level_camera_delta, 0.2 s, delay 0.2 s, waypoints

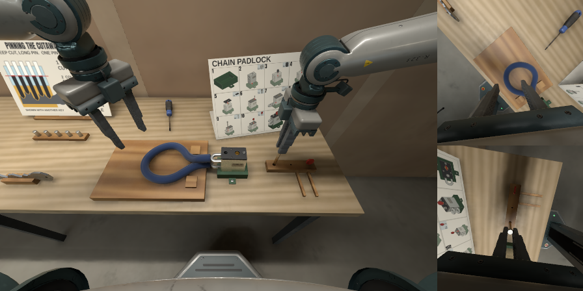R 196 397 324, 0 100 0, -1 0 -100, 14. L -232 315 300, 0 100 0, 51 0 86, 62. Base. Head 0 50. Camera 518, 0 77 64, 100 0 0

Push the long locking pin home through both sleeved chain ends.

R495455500499499500486 L499500500500500500500 B500500500
